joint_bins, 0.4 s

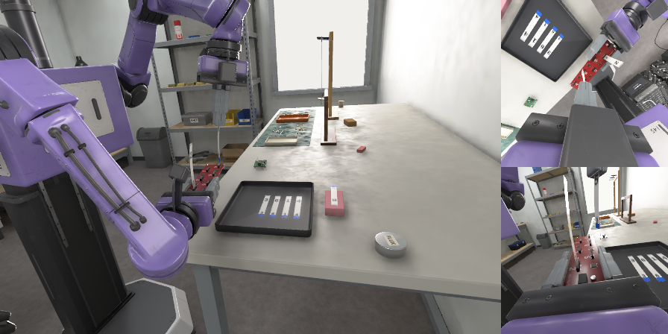R joints 112 0 4 80 115 -116 70, 497 -25 89, -26 97 0, 97 26 0, 49. L joints 145 -4 25 74 27 -90 3, 525 37 218, -14 -16 -98, -71 -67 21, 0. Torso joints 663. Camera 816 -465 330, -39 85 -37, 92 38 -9

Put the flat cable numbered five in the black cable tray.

128 128 128 128 128 128 128 106 125 143 115 140 145 161 157 0 128
